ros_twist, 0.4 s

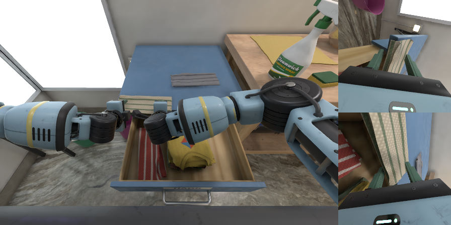R 576 31 122, 82 0 -57, 57 0 82, 57. L 577 194 122, 81 0 -58, 58 0 81, 59. Base. Head 0 52. Camera 207 0 570, 62 0 -79, 0 -100 0

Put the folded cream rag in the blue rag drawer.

right_twist: {linear: {x: -0.007, y: 0.000, z: 0.014}, angular: {x: 0.00, y: 0.00, z: 0.00}}
right_gripper: {position: 0.041}
left_twist: {linear: {x: -0.010, y: 0.000, z: 0.003}, angular: {x: 0.00, y: 0.00, z: 0.00}}
left_gripper: {position: 0.036}
cmd_vel: {linear: {x: 0.000, y: 0.000}, angular: {z: 0.000}}
head: {pan: 0.00, tilt: 0.00}
